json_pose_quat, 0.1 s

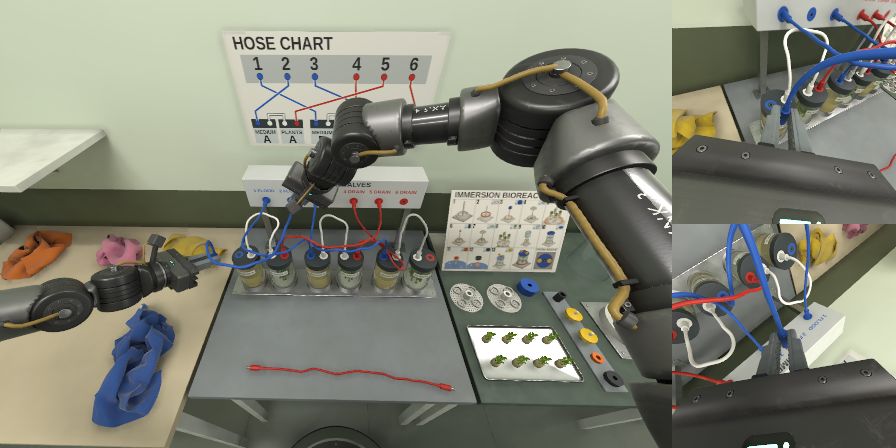R 620 99 381, 42 46 -78, 11 83 54, 12. L 548 336 239, 72 -52 -47, -60 -80 -4, 12. Base. Head 0 45. Camera 131 0 784, 71 0 -70, 0 -100 0
{"right": {"position": [0.620, 0.099, 0.381], "rotation": [0.193, 0.115, 0.937, 0.266], "gripper": 0.012}, "left": {"position": [0.548, 0.336, 0.239], "rotation": [0.147, 0.809, -0.281, 0.496], "gripper": 0.012}, "base": [0.000, 0.000, 0.000], "head": [-0.001, 0.782]}

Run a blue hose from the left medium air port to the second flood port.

{"right": {"position": [0.666, 0.098, 0.350], "rotation": [0.194, 0.081, 0.935, 0.287], "gripper": 0.000}, "left": {"position": [0.586, 0.330, 0.240], "rotation": [0.162, 0.799, -0.251, 0.521], "gripper": 0.000}}
